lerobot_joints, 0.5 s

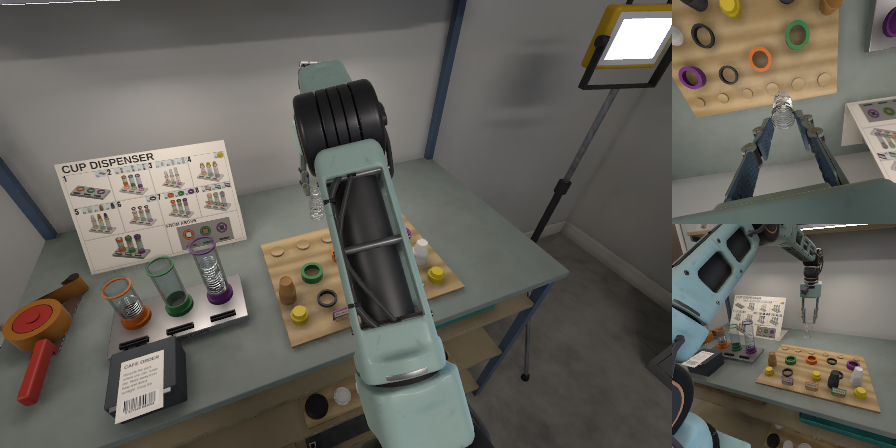R joints 3 49 -14 56 13 69 -21, 696 -106 207, 13 1 -99, -9 100 -1, 40. Torso joints 396. Base. Camera -1 104 691, 71 -27 -65, -36 -93 0
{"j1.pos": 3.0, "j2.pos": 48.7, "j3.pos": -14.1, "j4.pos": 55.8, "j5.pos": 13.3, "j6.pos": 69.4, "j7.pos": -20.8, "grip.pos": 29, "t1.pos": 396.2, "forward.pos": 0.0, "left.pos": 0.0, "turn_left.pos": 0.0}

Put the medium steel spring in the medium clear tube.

{"j1.pos": -7.2, "j2.pos": 45.8, "j3.pos": -13.6, "j4.pos": 54.4, "j5.pos": 11.2, "j6.pos": 73.0, "j7.pos": -10.8, "grip.pos": 22, "t1.pos": 396.2, "forward.pos": -0.1, "left.pos": 0.0, "turn_left.pos": 0.0}
